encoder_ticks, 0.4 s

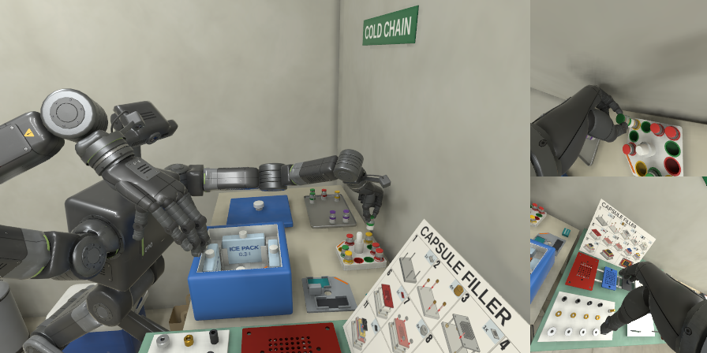R joints 22 127 34 109 121 -81 36, 378 -302 359, 0 0 -100, 100 0 0, 96, tips 15 -12 123, 21 106 124, 4 106 125, -13 107 122, -28 104 102. L joints 98 20 -61 55 31 -105 75, 709 263 121, 0 0 -100, -56 -83 0, 7, tips 16 -31 124, 16 -62 125, 6 -45 63, -10 -42 56, -22 -42 51. Torso joints 159. Base. Camera 661 -688 628, -27 89 -36, 96 27 -6
2296,3495,2429,3291,3429,1128,2456,96,15,-12,123,21,106,124,4,106,125,-13,107,122,-28,104,102,3161,2271,1358,2677,2406,859,2904,7,16,-31,124,16,-62,125,6,-45,63,-10,-42,56,-22,-42,51,159,0,0,2048

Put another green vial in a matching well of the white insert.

2297,3494,2429,3291,3429,1128,2456,96,15,-12,123,21,106,124,4,106,125,-13,107,122,-28,104,102,3120,2232,1352,2644,2379,891,2943,0,16,-43,121,17,-52,123,6,-45,63,-10,-42,56,-21,-41,51,159,0,0,2048
